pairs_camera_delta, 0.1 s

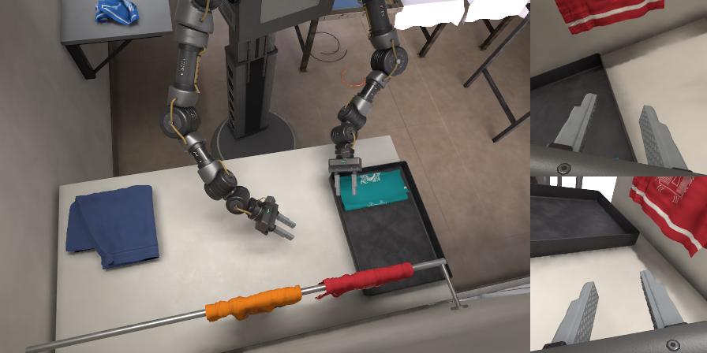R 86 182 1165, 83 51 21, -17 60 -78, 45. L 289 56 1237, 2 100 -5, -91 4 41, 46. Base. Camera 2089, 7 -40 -91

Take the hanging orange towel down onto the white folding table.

R: position x=-1 y=+2 z=+1 rotation rx=+0.1 ry=+0.0 rz=+0.0 | L: position x=+0 y=+2 z=+0 rotation rx=+0.1 ry=+0.0 rz=+0.0 | base forward=+27 left=-1 turn_left=-3.2
